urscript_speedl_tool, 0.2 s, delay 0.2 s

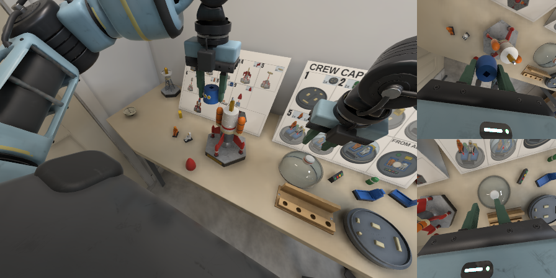R 286 284 235, 12 97 23, 88 0 -48, 35. L 8 204 336, -1 100 -1, 93 0 -36, 44. Base. Camera 444, 0 75 66, 100 0 0

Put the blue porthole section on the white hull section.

speedl(in_tool([0.000, 0.000, 0.000, 0.00, 0.00, 0.00]), a=5) # right
rq_move(174) # right
speedl(in_tool([0.022, 0.096, 0.000, 0.00, 0.01, -0.30]), a=5) # left
rq_move(165) # left
set_base([0.000, 0.000, 0.00])
